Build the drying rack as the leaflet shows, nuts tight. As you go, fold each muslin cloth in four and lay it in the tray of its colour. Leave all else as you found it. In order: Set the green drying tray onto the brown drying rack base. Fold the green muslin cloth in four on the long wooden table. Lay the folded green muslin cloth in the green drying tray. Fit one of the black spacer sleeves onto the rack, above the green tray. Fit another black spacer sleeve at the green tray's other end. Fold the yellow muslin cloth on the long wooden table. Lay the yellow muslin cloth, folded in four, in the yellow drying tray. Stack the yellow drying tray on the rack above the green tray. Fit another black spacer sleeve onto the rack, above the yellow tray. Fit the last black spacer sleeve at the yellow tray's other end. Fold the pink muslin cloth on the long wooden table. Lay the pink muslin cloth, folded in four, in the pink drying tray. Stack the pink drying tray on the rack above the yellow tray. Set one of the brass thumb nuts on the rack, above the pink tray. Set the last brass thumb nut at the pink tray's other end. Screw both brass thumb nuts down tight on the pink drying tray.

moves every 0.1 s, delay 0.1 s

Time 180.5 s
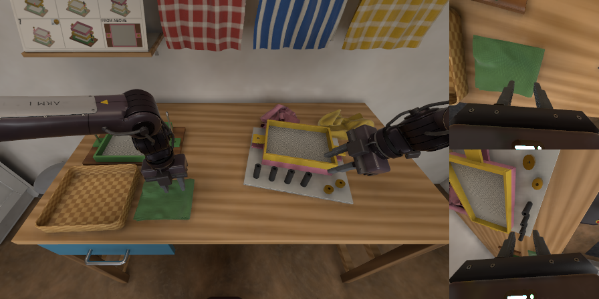C547 R573609337458585531501534406036e630550246 L464632330505600500599495510040e400536292 E500547

L516512499500506503500
L511508499500504503500
L505504499e512499506
L501501499
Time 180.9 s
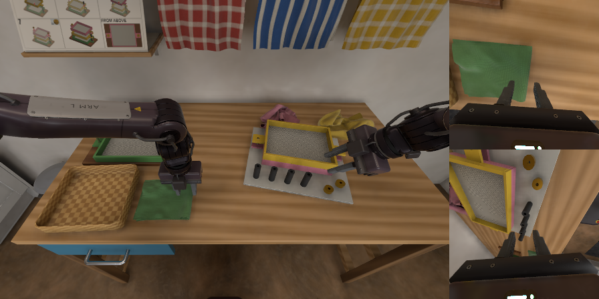C547 R573609337458585531501534406036e630550246 L470637330500600500600500502040e410537298 E500547

hold
hold
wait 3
L498500499
hold
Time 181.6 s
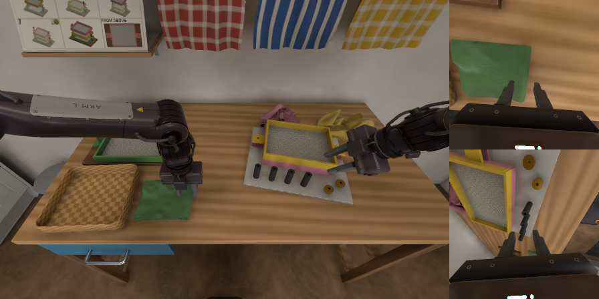C547 R573609337458585531501534406036e630550246 L471638330500600500600500502040e411537299 E500547

hold
L499499499
hold
L499501499
L499504499
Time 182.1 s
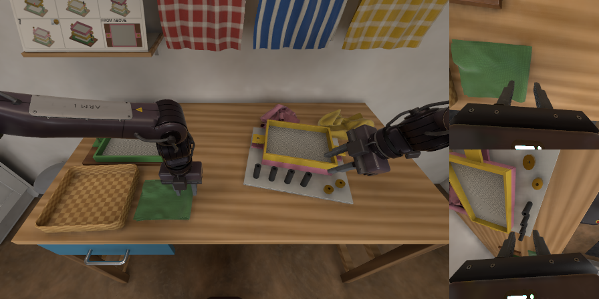C547 R573609337458585531501534406036e630550246 L470638330500600500600500502040e411537299 E500547

L499509499500501501500
L499513499500501502500
L499514499500500502500
L498514500
